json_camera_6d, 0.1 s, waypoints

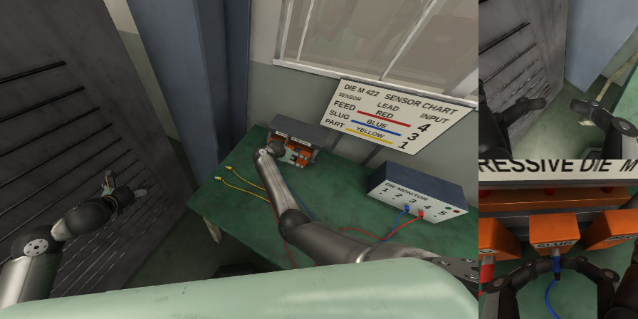R 257 -19 879, 45 12 88, 81 37 -46, 7, tips 0 -16 130, 23 103 128, 0 9 132, -23 104 128. L -408 110 622, -13 -16 98, 99 -2 13, 31, tips 0 25 129, 23 -102 129, 0 -24 131, -23 -103 129. Base. Camera 719, 0 -63 -77
{"right": {"position": [0.257, -0.019, 0.879], "rotation": [0.380, -0.923, -0.067, 0.808, 0.366, -0.462], "gripper": 0.007, "thumb": [0.000, -0.016, 0.130], "index": [0.023, 0.103, 0.128], "middle": [0.000, 0.009, 0.132], "ring": [-0.023, 0.104, 0.128]}, "left": {"position": [-0.408, 0.110, 0.622], "rotation": [0.001, -0.988, -0.157, 0.992, -0.019, 0.128], "gripper": 0.031, "thumb": [0.000, 0.025, 0.129], "index": [0.023, -0.102, 0.129], "middle": [0.000, -0.024, 0.131], "ring": [-0.023, -0.103, 0.129]}, "base": [0.000, 0.000, 0.000]}

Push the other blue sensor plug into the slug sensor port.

{"right": {"position": [0.257, -0.018, 0.878], "rotation": [0.383, -0.921, -0.076, 0.806, 0.373, -0.459], "gripper": 0.004, "thumb": [0.000, -0.016, 0.129], "index": [0.023, 0.103, 0.129], "middle": [0.000, 0.009, 0.132], "ring": [-0.023, 0.104, 0.128]}, "left": {"position": [-0.408, 0.110, 0.623], "rotation": [0.002, -0.987, -0.158, 0.992, -0.018, 0.129], "gripper": 0.032, "thumb": [0.000, 0.025, 0.129], "index": [0.023, -0.102, 0.129], "middle": [0.000, -0.024, 0.131], "ring": [-0.023, -0.103, 0.129]}, "base": [0.000, 0.000, 0.001]}
